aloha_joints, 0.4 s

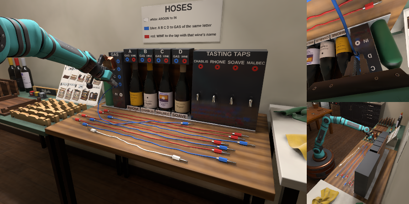R joints -21 20 87 -41 33 55, 970 255 179, 76 -10 -64, 13 99 0, 13. Camera 99 -403 427, 86 41 -32, 42 -91 -3
[-0.358, 0.352, 1.513, -0.724, 0.576, 0.960, 0.12]

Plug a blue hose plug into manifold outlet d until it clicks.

[-0.349, 0.386, 1.462, -0.702, 0.586, 0.932, 0.00]
